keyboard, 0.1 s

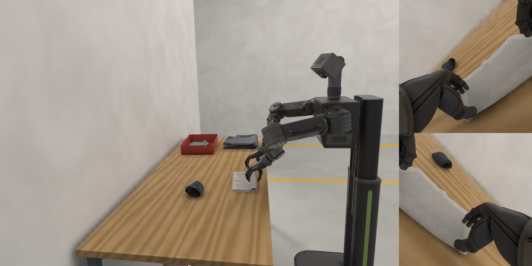R 291 621 1696, -13 99 2, -98 -13 13, 37, tips 12 15 104, 18 64 105, 3 64 105, -11 65 102, -24 66 92. L 266 621 1510, -13 99 2, 98 13 -13, 37, tips 12 -15 104, 18 -64 105, 3 -65 105, -11 -64 102, -23 -67 92. Base. Camera 676, -1 22 98, 100 6 0

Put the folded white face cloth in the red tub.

R> f6 L> d1 f6
